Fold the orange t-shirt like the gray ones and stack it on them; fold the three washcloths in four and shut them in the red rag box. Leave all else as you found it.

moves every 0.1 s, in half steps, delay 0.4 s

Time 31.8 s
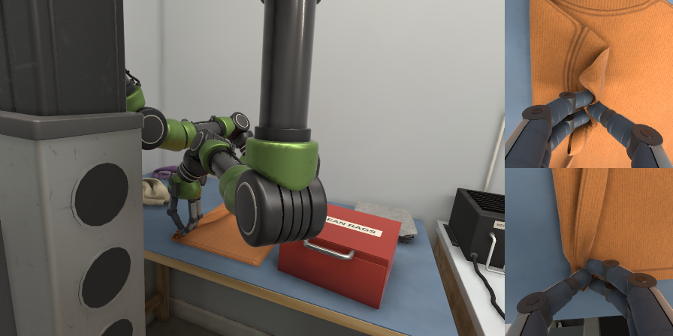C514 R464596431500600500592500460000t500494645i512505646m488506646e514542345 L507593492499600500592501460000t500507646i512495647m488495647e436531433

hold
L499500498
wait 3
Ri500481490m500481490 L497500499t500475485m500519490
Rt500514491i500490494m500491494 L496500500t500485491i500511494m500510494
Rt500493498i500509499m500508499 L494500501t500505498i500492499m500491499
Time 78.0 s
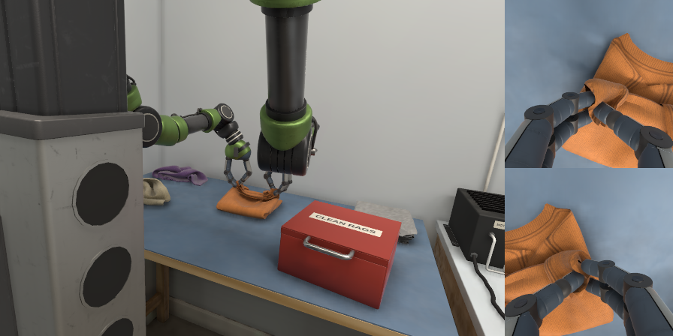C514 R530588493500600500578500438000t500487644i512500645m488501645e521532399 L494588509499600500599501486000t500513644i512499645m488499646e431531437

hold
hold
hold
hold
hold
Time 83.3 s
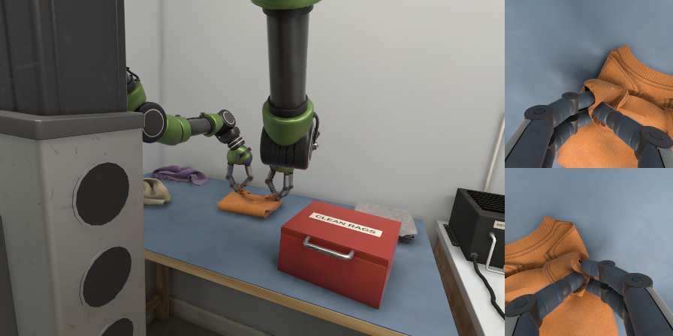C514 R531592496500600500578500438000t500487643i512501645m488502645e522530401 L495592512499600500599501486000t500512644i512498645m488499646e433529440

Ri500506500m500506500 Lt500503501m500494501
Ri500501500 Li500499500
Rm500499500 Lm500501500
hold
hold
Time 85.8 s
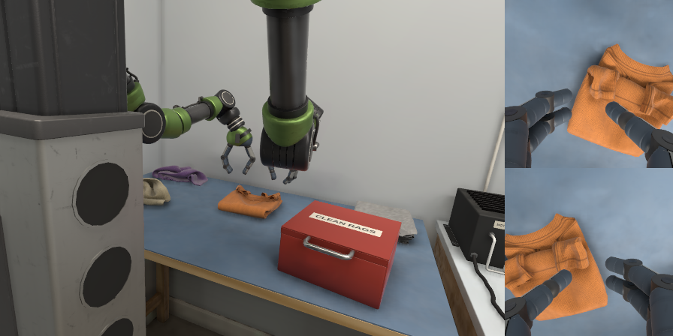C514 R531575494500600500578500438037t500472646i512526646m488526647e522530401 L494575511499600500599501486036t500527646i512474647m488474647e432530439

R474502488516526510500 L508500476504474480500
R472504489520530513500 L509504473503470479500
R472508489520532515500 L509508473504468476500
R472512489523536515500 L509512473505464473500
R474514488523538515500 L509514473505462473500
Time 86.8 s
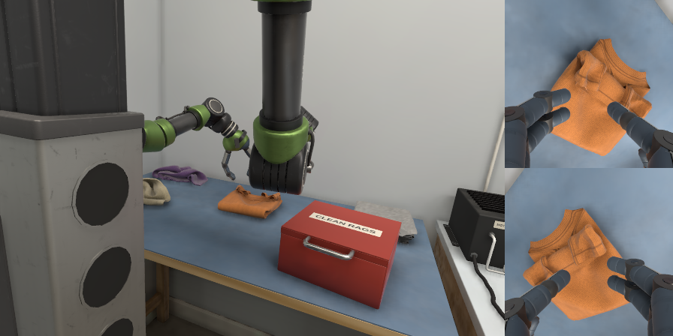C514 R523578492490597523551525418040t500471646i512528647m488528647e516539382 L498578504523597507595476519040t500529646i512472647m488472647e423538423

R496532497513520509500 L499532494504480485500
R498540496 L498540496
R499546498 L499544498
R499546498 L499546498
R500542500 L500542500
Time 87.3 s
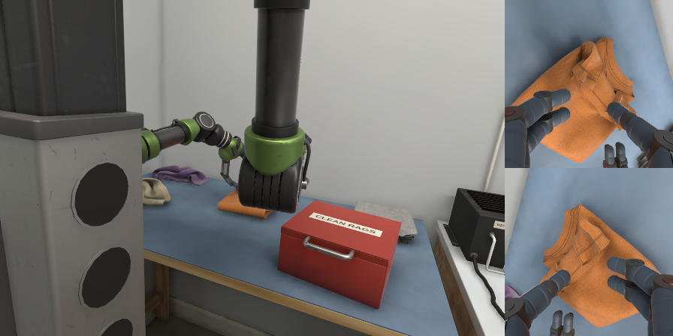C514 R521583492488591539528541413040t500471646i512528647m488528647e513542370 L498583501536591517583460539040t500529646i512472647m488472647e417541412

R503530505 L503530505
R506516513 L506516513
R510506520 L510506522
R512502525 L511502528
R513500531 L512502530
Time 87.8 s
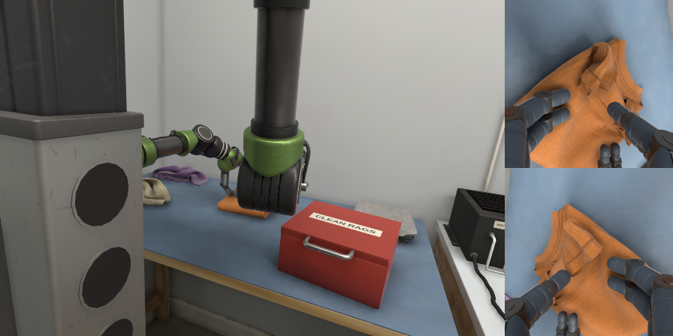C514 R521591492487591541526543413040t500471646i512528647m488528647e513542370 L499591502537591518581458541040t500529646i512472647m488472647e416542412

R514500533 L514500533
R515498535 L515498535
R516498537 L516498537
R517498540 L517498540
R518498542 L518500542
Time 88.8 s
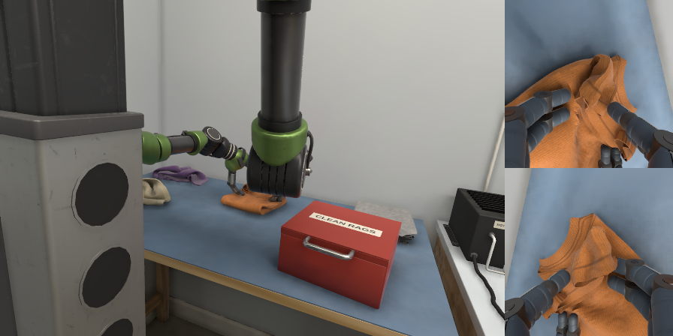C514 R527592506487591541526543413041t500471646i512528647m488528647e517538385 L505593516537591518581458541040t500529646i512472647m488472647e424537425

R524496553 L521496552
R523494551 L521494552
R520492546 L520492546
R513490531 L513488531
R508486516 L506484517
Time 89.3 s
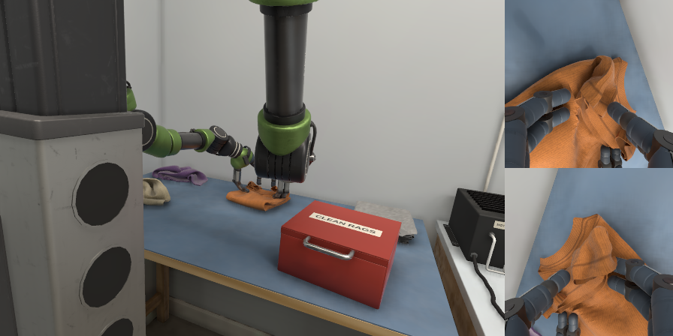C514 R531593516487590541526543413041t500471646i512528647m488528647e520533396 L509593526537591518581458540040t500529646i512472647m488472647e430532435

R504476505 L501478506
R504468498 L496468502
R505462496 L494462501
R505458496 L494458501
R505456496 L494454501
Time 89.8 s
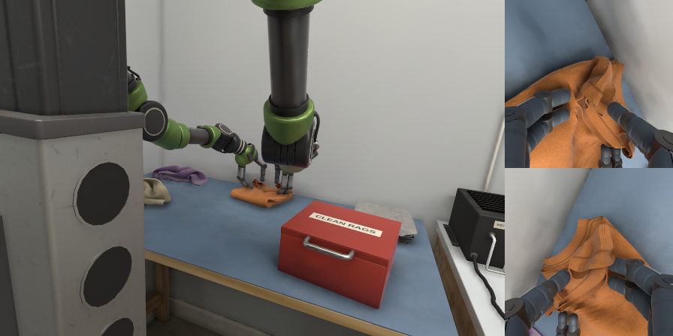C514 R534591522487591541526543413041t500471646i512528647m488528647e523529402 L512591532537591518581458541040t500529646i512472647m488472647e433528441

R505454496 L494454501
R505454496 L493454499
R505456496 L493458499
R503468496 L495470498
L497482499
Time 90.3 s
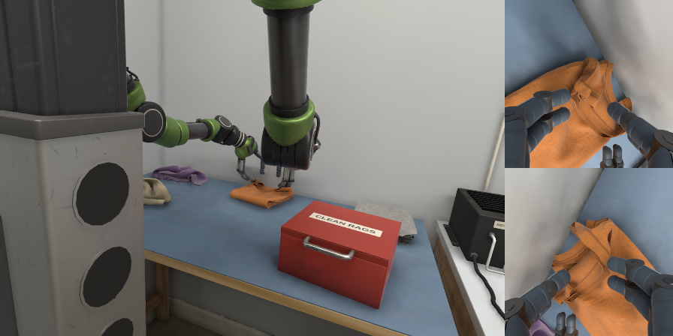C514 R535583522487590541526543413041t500471646i512528647m488528647e522530401 L511583533537591519581458540040t500529646i512472647m488472647e432529440

hold
hold
hold
hold
hold
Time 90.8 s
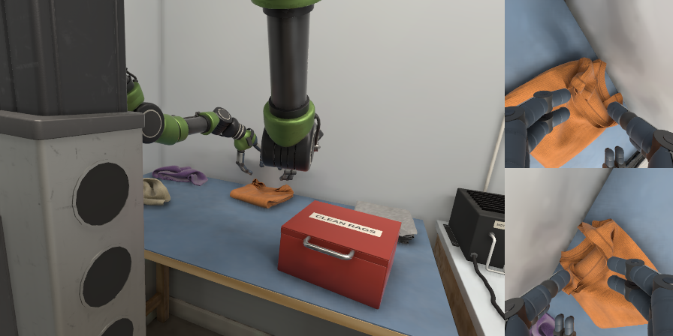C514 R536577522488591541526543413041t500471646i512528647m488528647e523530400 L510577533537591519581458541040t500529646i512472647m488472647e432530440

hold
hold
R499496498 L498498496
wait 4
R495498489498502501500t500497500i500503500m500503500 L496496491496500500500t500503500i500497500m500497500
R490496478495506504500 L492496484494502501500
R483496470495508507500i500502500 L487494477490502503500
R480496463491508509500 L484494472488504503500i500499500
R478496460491510509500 L482494468487504504500
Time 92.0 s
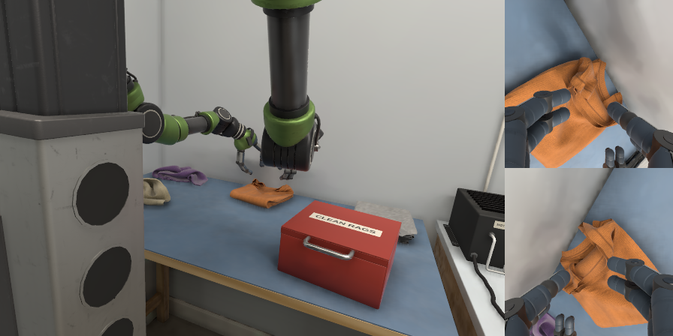C514 R536577522488591541526543413041t500470646i512528647m488528647e523531400 L510577533537591518581458541040t500529646i512472647m488472647e431530440

R476496456490510512500 L482494467485506505500
R475496452488512512500 L478496464483506506500
R474494451488512512500 L477494462483506506500
R472494447488512512500 L475496459482506504500
R472494447489512514500 L475494459482506504500
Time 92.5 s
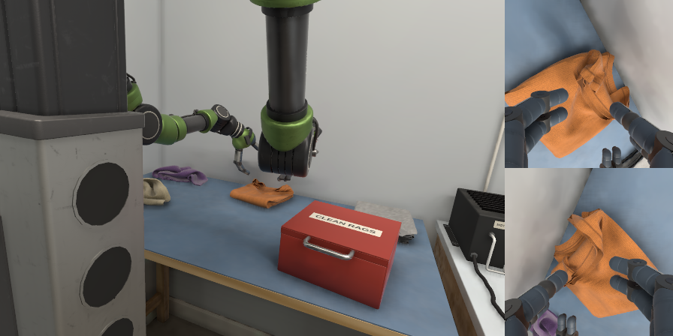C514 R532577515485592537519539410046t500468646i512531647m488531647e520534395 L507576528536593511583463542046t500532646i512469647m488469647e430531438

R472494447487512515500 L475494459480508505500
R472494447487512515500 L476492460480508505500
R473494449488512512500 L477494462483506506500
R474496451488512512500 L479496461483506506500
R474496455490510512500 L480496463485506505500
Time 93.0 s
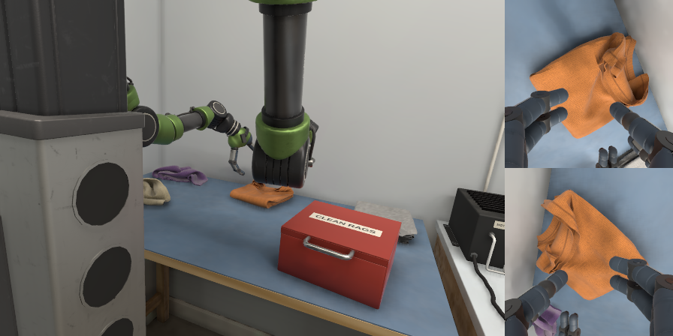C514 R527576505479593531508533406046t500468646i512531647m488531647e518537387 L503576520533594498586471542046t500532646i512469647m488469647e428532437

R477496458490510512500 L482496467485506505500
R480496463491508509500 L483496470487504504500
R484496468493508508500 L486496476488504503500
R488498479 L489496483
R493498486
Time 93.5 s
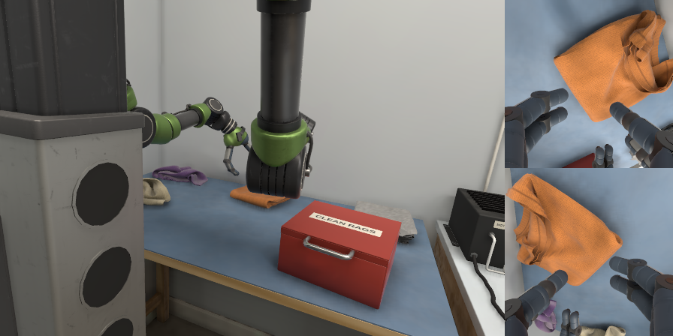C514 R522575496473593526498526404046t500468646i512531647m488531647e515539380 L498575512529595485589479541046t500532646i512469647m488469647e427533436

hold
R498498496498500501500
hold
hold
R496506502499500498500 L499508498
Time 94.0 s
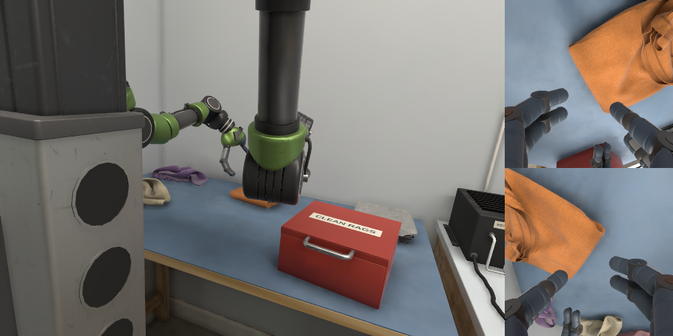C514 R519575491470593523492522403046t500468646i512531647m488531647e514540377 L496575509527594479590483540046t500532646i512469647m488469647e426533436

R494516505498498496500 L500518500
R490526507497498495500 L498528501503502501500
R489534510497496495500 L499534503504502503500
R489538510497496493500 L499538503504502505500
R489542510497496493500 L499542503504502505500
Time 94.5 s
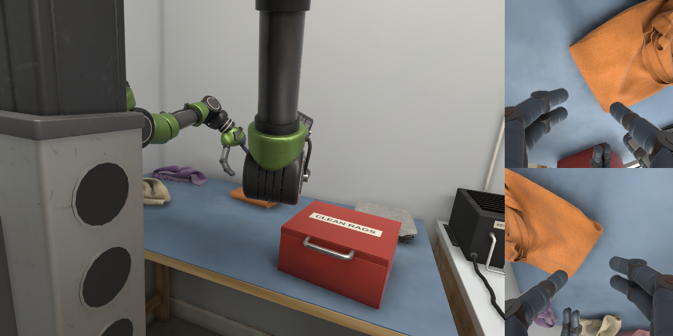C514 R519575491471593522493521403046t500468646i512531647m488531647e514540378 L496575509527594479590483540046t500532646i512469647m488469647e426533436

R490544507497496493500 L501546502504502505500
R492546506497496493500 L500548500504502503500
R495548504 L500548500504502503500
R499548503 L500548500503502501500
R501546502 L501544502
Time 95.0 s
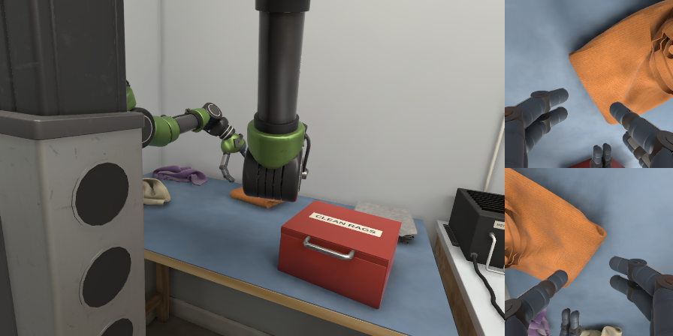C514 R517583493474595519496519402046t500468646i512531647m488531647e514539380 L496583510524595481591485539046t500532646i512469647m488469647e427533436

R501542502 L501542502
R500538500 L501536502
R500532500 L500530500
L499520498
R499510498 L499510498
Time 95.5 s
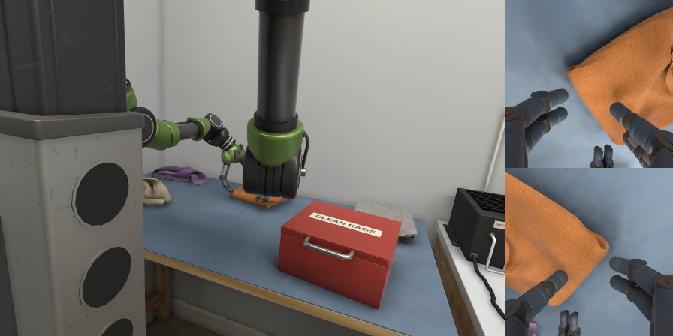C514 R516592494476595518498518402046t500468646i512531647m488531647e514539382 L496593510523596482592485537046t500532646i512469647m488469647e428532437

hold
hold
hold
Rt500500499
Lt500500499
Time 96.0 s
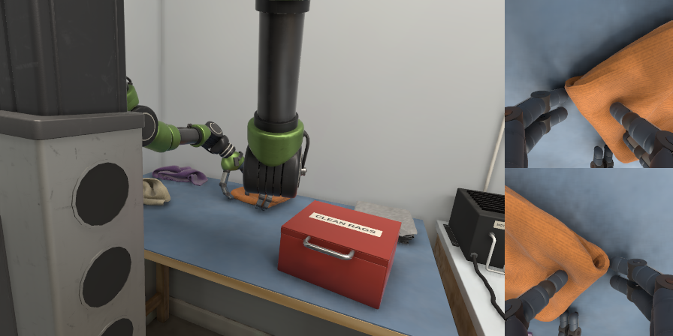C514 R516597495476595518498518402046t500468646i512531646m488531647e514539382 L496598510523596482592485537046t500532646i512469647m488469647e428531438

Rt500505499i500497500m500496500 Lt500495499i500504500m500504500
Rt500505500i500496500m500495500 L499500498t500495500i500505500m500505500
R498500496m500495500 L498500496m500505500
Rt500504500i500496500m500495500 L497500495t500496500i500505500m500505500
R497500495t500504500i500496500m500495500 L497500493t500495500i500505500m500505500
R497500495t500504500i500496500m500495500 L495500494t500495500m500505500
R495500494t500504500i500496500m500495500 L495500494t500495500i500505500m500505500
R495500494t500505500i500496500m500495500 Lt500495500i500505500m500505500
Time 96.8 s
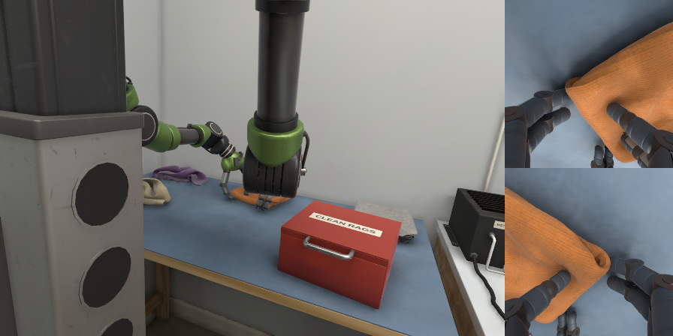C514 R516598494476596518498518402038t500472645i512527646m488526647e514539382 L496598510523596482592485537037t500528646i512473646m488474647e428532438

R497502493t500505500i500496500m500495500 L497502495t500494500i500505500m500505500
R497502495t500505500i500496500m500495500 L497502495t500494500i500505500m500505500
R497502495t500505500i500496500m500495500 L497502493t500494500i500505500m500505500
Rt500506500i500496500m500495500 Lt500493499i500505500m500505500
R498500496t500506499i500496500m500495500 Lt500498499i500505500m500505500
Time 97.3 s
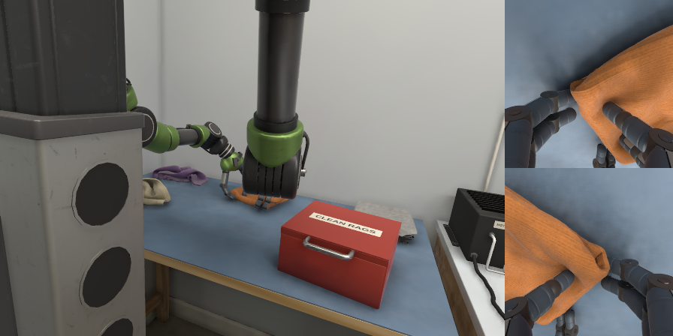C514 R516598494476595518498518402027t500476646i512521646m488519647e514539381 L496598510523596482592485537025t500523646i512480647m488481647e427532437

Rt500507499i500496500m500495500 L496502497i500505500m500505500
Rt500502499i500496500m500495500 Li500506500m500505500
Ri500496500m500495500 Li500506500m500506500
Ri500495500m500494499 Li500506500m500506500
Ri500495500m500494499 Lt500499499i500507499m500506499
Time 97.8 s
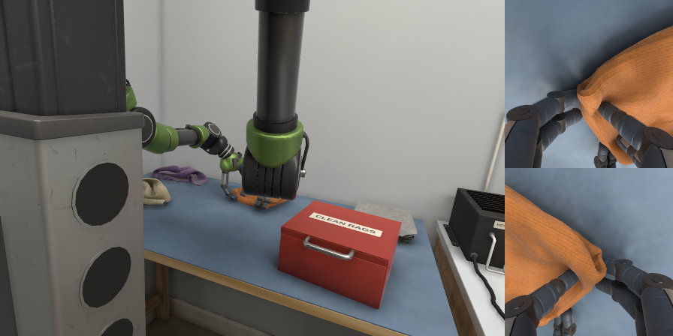C514 R515598493476595518498518402017t500480646i512516646m488512647e514539381 L495598509523596482591485537016t500520646i512485647m488487647e427532436

R501498497t500501500i500495500m500494500 L499500498i500507499m500506499
R501488497i500495500m500495500 L499490498i500507499m500506500
R501478497i500495500m500495500 L497478499t500499500i500507499m500505500
R502466499i500494499 L497466499t500495499i500505498m500503498
R502456499i500494499 L497456499t500485495i500511494m500510494
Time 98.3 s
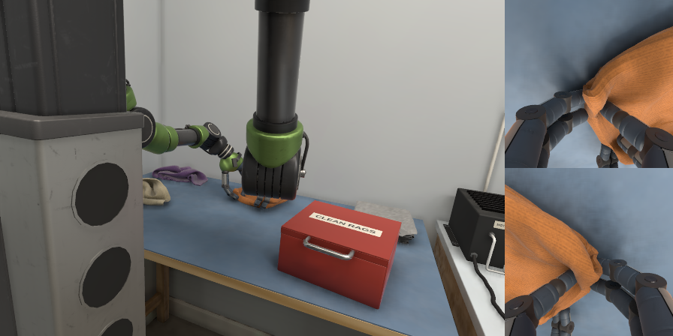C514 R515598493476595518498518402012t500480646i512511647m488506647e514539381 L495598509523596482592485537011t500521646i512492647m488494647e427533436

R501448497i500494499 L497448499t500476489i500517490m500516490
R501444497499498498500t500502499i500497500 L497444499t500475488i500518490m500518490
R501440497500496500500t500512496i500494497m500492496 L496440500500498500500
R502438499502492499500t500521491i500487493m500485492 L495440498
R504438498502492499500t500527487i500482489m500480488 L496440497502498499500
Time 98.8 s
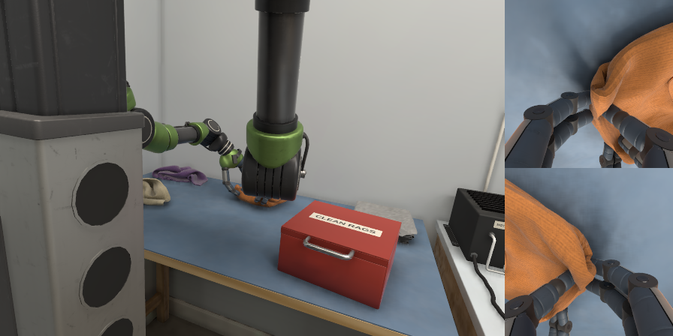C514 R516593493476595518498518402007t500479646i512504647m488501647e514540380 L495593509523596482592485537003t500519645i512498646m488499646e427533435

R503440496502490499500 L496440495502498499500
R503444496500492500500m500482489 L495444494
R501448497500492500500 L495448494500498500500
R501454497499492498500 L495454494500498500500
R501460497 L496460495
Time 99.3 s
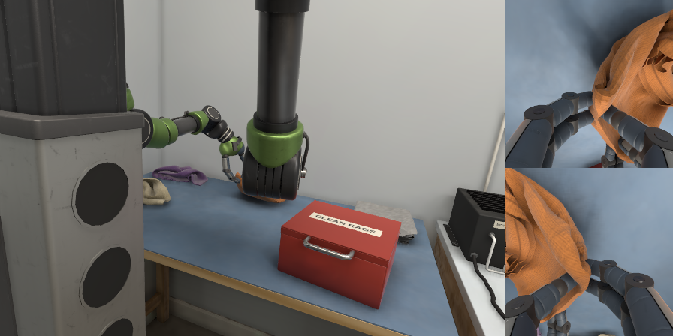C514 R516581493476595518502518402001t500483645i512502646m488499646e514539381 L494582509524596483591484538002t500518644i512499646m488500645e426534434

R501472497 L496472497500498500500
R501484497500498500500
hold
hold
L499498498
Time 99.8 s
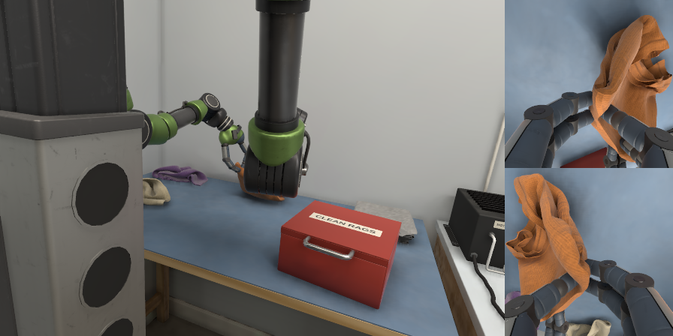C514 R516572493476596516507518402001t500483645i512502646m488499646e515539383 L494572508524596483591484539002t500518644i512499646m488500645e426534434

hold
hold
hold
hold
hold
hold
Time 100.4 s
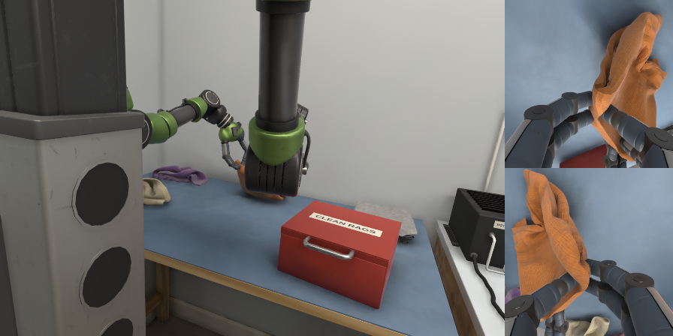C514 R516571493475596516508518402001t500483645i512502646m488499646e515539383 L494571508524596483590484540002t500518644i512499646m488500645e426534434

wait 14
R503490496502500499500 L499490498502498499500
R503480496 L500478496504498498500
R504468494504498498500 L503468492505496497500
R505462493504498498500i500484491 L504462489505496496500
R507458492505498497500m500482490 L507458488505496496500
R509454491505498497500 L508456485505496496500
R508452489505498497500 L509452482505494496500
R510450488505496496500 L508450480506494495500
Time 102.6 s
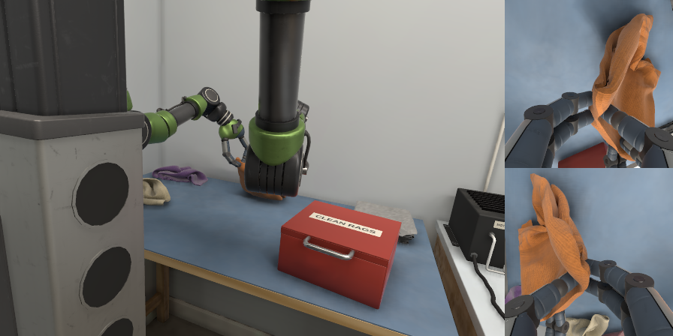C514 R517567492476595517508520402001t500483645i512502646m488499646e515539383 L494567507526596486589482541002t500518644i512499646m488500645e425535432

R511448486505496496500 L509448478506494495500
R513448485505496497500 L511446477506494495500
R514446484505498497500 L512446474506496495500
R515448481505500497500 L514448473508496494500
R516448479505500497500 L515450471508496494500
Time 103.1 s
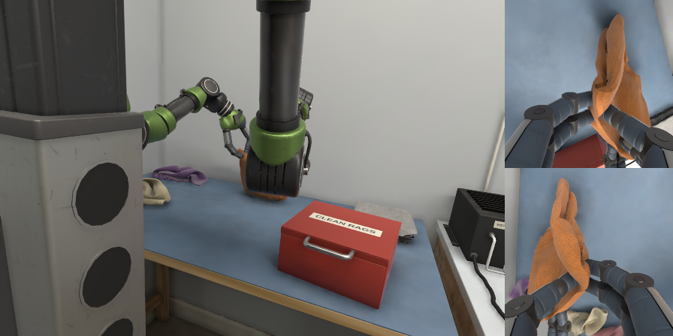C514 R519558491478595520511523403001t500483645i512502646m488499646e515539383 L496558504529595490587478544002t500518644i512499645m488500645e425536430

R516450474505500497500 L516450468508498494500
R516452472506500499500 L515450466508498494500
R517454472506502499500 L514454464508498494500
R517458472506502499500 L514456464508498494500
R516460470505500497500 L513460467506498495500
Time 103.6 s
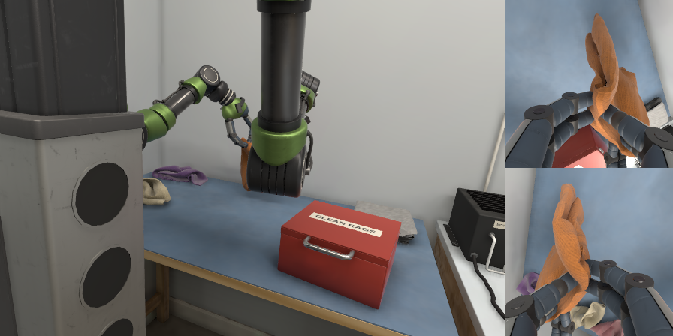C514 R522547487479595524512527404001t500483645i512502646m488499646e516539383 L499548499533594496585472545002t500518644i512499645m488500645e425537427

R516464470505500497500 L513464467506498495500
R517468472 L512468470505498496500
R516472472504500498500 L510470471505498496500
R513476476 L509474473505500496500
R507482483502500499500 L506482481
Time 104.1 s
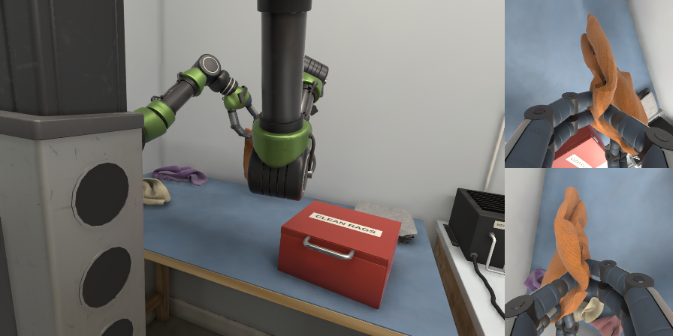C514 R525539482480594528512530405001t500483645i512502646m488499646e517539381 L502539493537593501583467544002t500518644i512499645m488500645e425538423

hold
hold
hold
hold
hold
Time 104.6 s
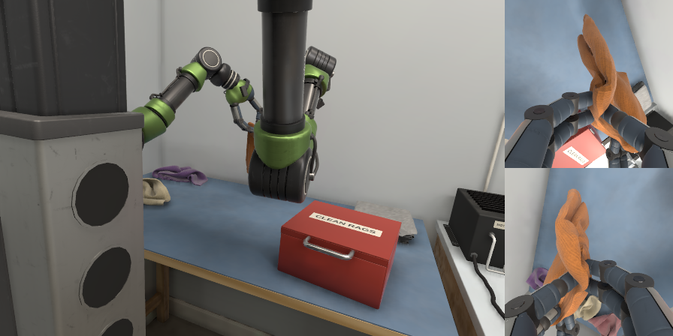C514 R528535478481594530512532406001t500483645i512502646m488499646e518539379 L504535489539592504582463544002t500518644i512499645m488500645e425538421

hold
hold
hold
hold
hold
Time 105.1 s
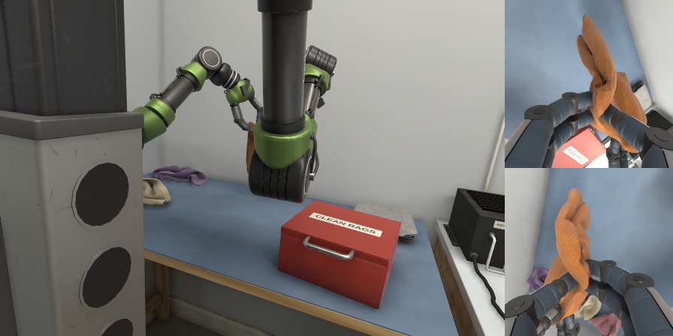C514 R528535478481594529512532406001t500483645i512502646m488499646e518539379 L504535489539592503582463544002t500518644i512499645m488500645e425538421

hold
hold
hold
hold
hold
hold
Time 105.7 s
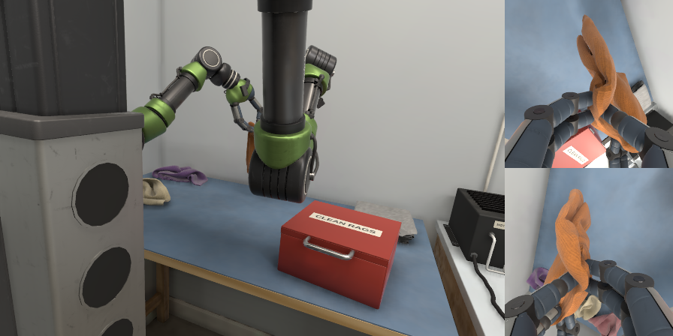C514 R528535478481594529512532406001t500483645i512502646m488499646e518539379 L504535489539592503582463544002t500518644i512499645m488500645e425538421

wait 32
R504498485 L502498486
R507498474498500501500 L506498475498504501500
R511500463496500502500 L508500463498506501500
R511500459495500503500 L511498459496508502500
R512500456493498503500 L509500455496508502500
R509500455493498503500 L509500455496508502500
R510500453492498502500 L509502454496510502500
R508502452492498502500 L508502452494510501500
R507504450492498502500 L507502450494510501500
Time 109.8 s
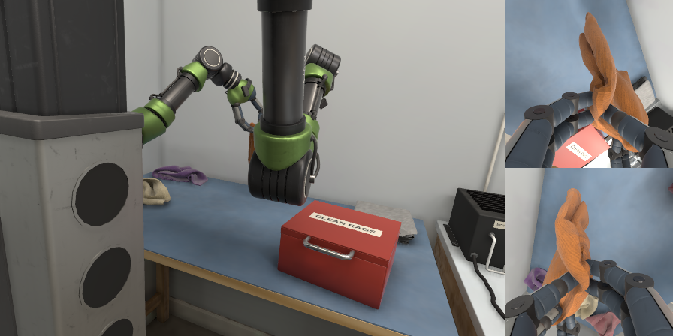C514 R530535473480594528511530405001t500483645i512502646m488499646e518540376 L506535483539592501584464542002t500518644i512499645m488500645e425539419

R504504449493498503500 L504504449494510501500
R502504450491498504500 L501504451495512503500
R498504450491498504500 L498506450495512503500
R494506452490498503500 L494506452494512501500
R490508452488498503500 L488508452494512501500
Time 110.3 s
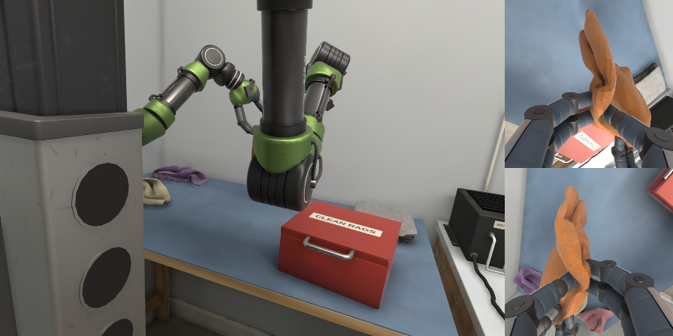C514 R532536463478595522512525404001t500483645i512502646m488499646e517541372 L508535474538593496587467537002t500518644i512499645m488500645e424540417

R484512450487498504500 L483512451490512503500
R479520448483498506500 L479520448487510504500
R476530447482498509500 L476528447483508506500
R477536449480498510500 L476536447482506509500
R482542458480498510500 L481542456482506509500
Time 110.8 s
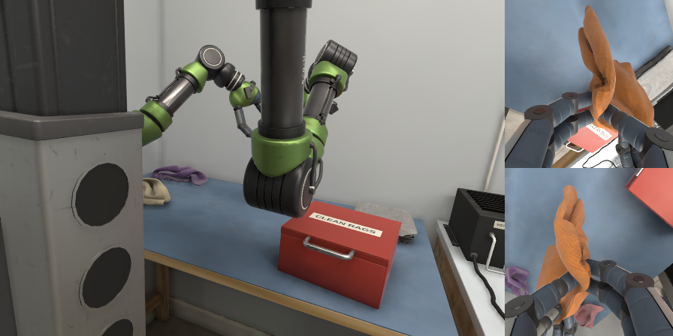C514 R531537454475595516513520403001t500483645i512502646m488499646e516542368 L507537464536593489590469531002t500518644i512499645m488500645e422541413

R489542472481498507500 L487544473484504508500
R498542496483500506500 L497542499485502505500
R508542521487500504500 L509542522486498507500
R517540543488502503500 L517540543487496506500
R522540554488502503500 L522540554487496506500
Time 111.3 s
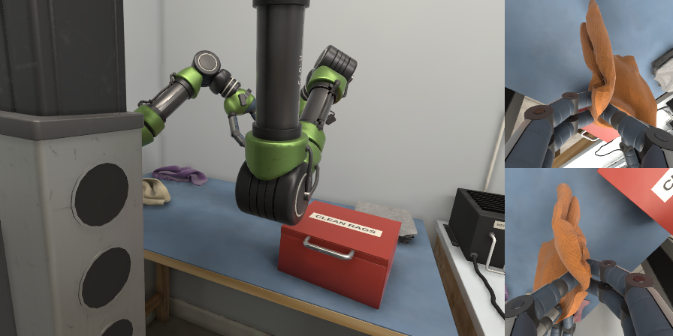C514 R527544444469595503513508401000t500483645i512502646m488499646e513543363 L503544454530592477593477530002t500518644i512499645m488500645e418542409

R525540557492504502500 L523540556491494504500
R524540553494506501500 L522540554494490505500
R522540549497508499500 L520540550495488504500
R521540548497508499500 L519540549497488504500
R519540549497508499500 L519540549497488504500
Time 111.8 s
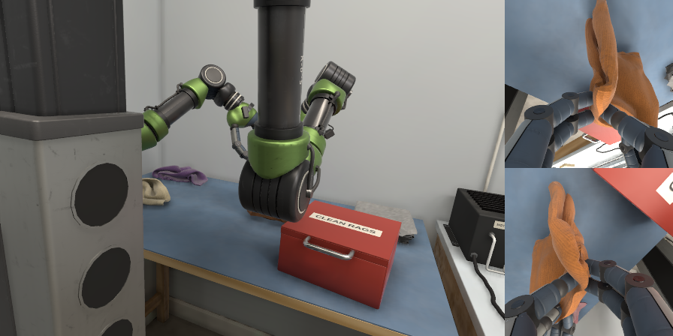C514 R529552450466594494513498401000t500483645i512502646m488499646e516542369 L505552460527591468593484533001t500518644i512499646m488500645e422540414

R519540549499508498500 L521540548497488504500
R521542548499508498500 L521540548498488505500
R521540548499508498500 L521540548498486505500
R521538548499508498500 L519540549500486504500
R521538548 L519538549499488503500
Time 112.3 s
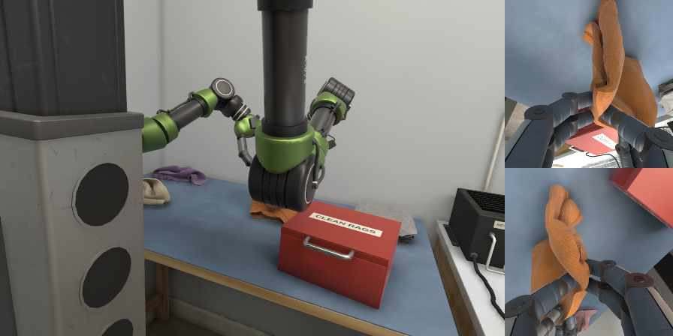C514 R534561460465593493508495400000t500483645i512502646m488499646e519540375 L510561470526590466591488540001t500518644i512499645m488500645e426538420

R520536546501506497500 L518536547501488502500
R520536546501506497500 L518536547501488502500
R519534544502508499500 L517536545499488503500
R519534544502508499500 L517534545499488503500
R519532544 L517532545499488503500
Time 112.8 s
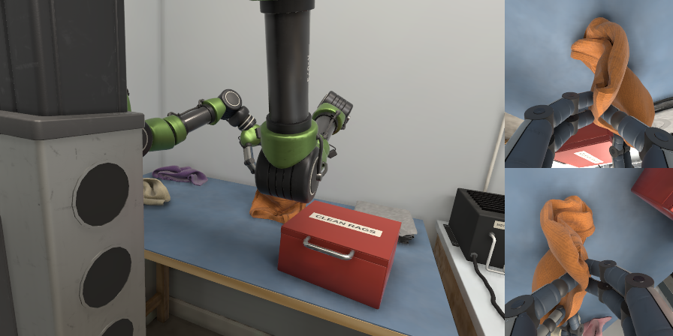C514 R538569470465594493503494400000t500483645i512502646m488499646e522538382 L514569480526591467587492548001t500518644i512499645m488500645e430536425

R518532542501506497500 L517532543501488502500
R518530542501506497500 L516530541501488502500
R517530539503506496500 L516530541501490502500
R517528539503506496500 L517528539503490501500
R516528537505506496500 L516528537504490500500
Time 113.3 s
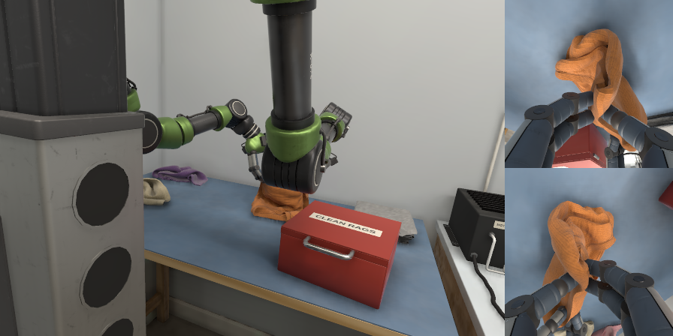C514 R542576479465594495499494400000t500483645i512502646m488499646e525536388 L518576490527591468583494555001t500518644i512499645m488500645e434533431

R515526535505508496500 L515526535504492500500
R514526533505508497500 L512524534504492500500
R513524531505506497500 L511524532504492500500
R513522531505506497500 L511522532504492500500
R511520528 L511522528504494500500
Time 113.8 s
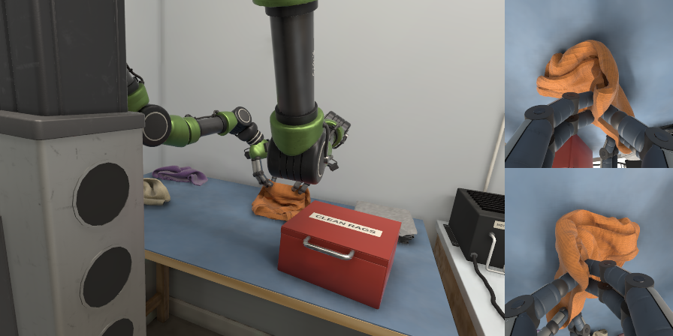C514 R546583488467594498494496400000t500483645i512502646m488499646e527533393 L522583498529591471579494561001t500518644i512499645m488500645e438529436

R511518528503506496500 L511520528504494498500
R510518526503506496500 L510518524504494498500
R509516522503506496500 L507516523504494498500
R508510516 L503510516
hold
